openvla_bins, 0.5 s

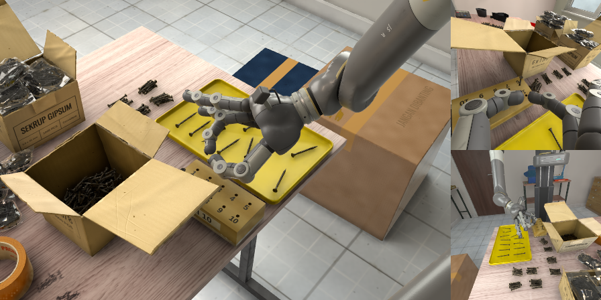R -29 11 902, -87 45 18, -29 -77 56, 6, tips 0 -16 158, 30 122 159, 0 14 160, -30 125 157. Camera 1487, 4 -70 -72

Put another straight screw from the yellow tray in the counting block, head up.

153 114 145 170 162 80 10 128 128 128 128 128 128 128 128 128 128 128 128
